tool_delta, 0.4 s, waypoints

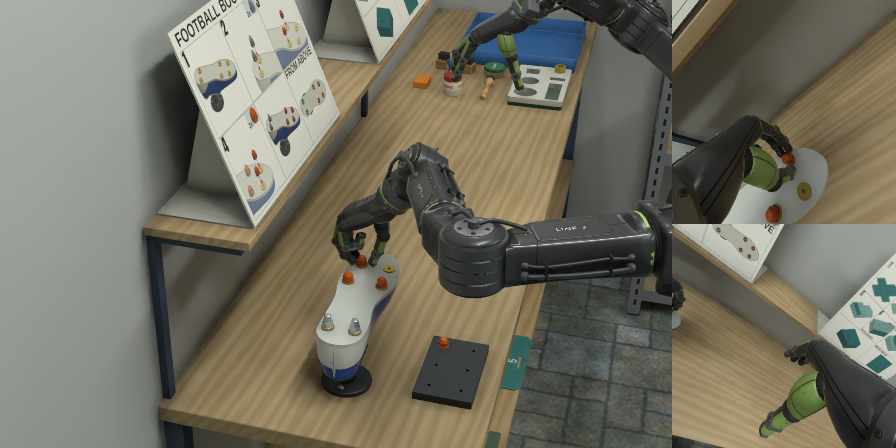R 273 713 1780, 0 100 0, -92 0 39, 96, tips 15 -12 123, 21 106 124, 4 106 125, -13 107 122, -28 104 102. L 44 932 1522, 0 100 0, 92 0 -39, 18, tips 15 -30 124, 23 -63 125, 6 -63 125, -10 -41 62, -21 -40 56. Base. Camera 1074, 0 49 87, 100 0 0

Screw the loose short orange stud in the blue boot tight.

R500500500500500500500 L501499500500500422501t500500500i500500500m500500500r500500502l500500502 B500500500
